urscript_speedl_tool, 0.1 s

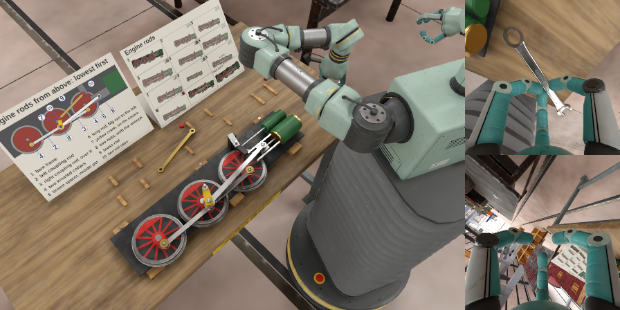R 670 860 1101, -58 57 58, -61 16 -77, 34, tips 0 -25 133, 22 13 133, -21 12 133. L 316 949 884, -5 100 5, -24 -7 97, 7, tips 0 19 134, 6 -4 133, -6 -4 133. Base. Camera 1071, 0 84 54, 100 0 0

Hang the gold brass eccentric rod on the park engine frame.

speedl(in_tool([0.000, 0.000, 0.000, 0.00, 0.00, 0.00]), a=5) # right
rq_move(194) # right
set_thumb([0.000, 0.000, 0.000]) # right
set_index([0.000, 0.000, 0.000]) # right
set_middle([0.000, 0.000, 0.000]) # right
speedl(in_tool([-0.082, 0.025, 0.071, -0.05, -0.12, 1.06]), a=5) # left
rq_move(255) # left
set_thumb([0.000, 0.000, 0.000]) # left
set_index([0.000, 0.000, 0.000]) # left
set_middle([0.000, 0.000, 0.000]) # left
set_base([0.000, 0.000, 0.00])
